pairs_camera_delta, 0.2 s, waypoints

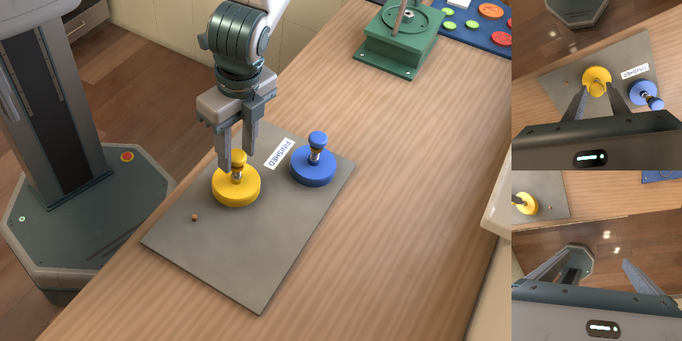R -368 -41 592, -4 62 78, -73 51 -44, 128. L -34 -26 857, -4 62 78, 72 -53 46, 46. Camera 1624, 4 -62 -78

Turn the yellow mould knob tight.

R: position x=+0 y=+0 z=+0 rotation rx=-0.1 ry=+0.0 rz=+0.0 | L: position x=+1 y=+0 z=+0 rotation rx=+1.3 ry=-21.3 rz=-27.1
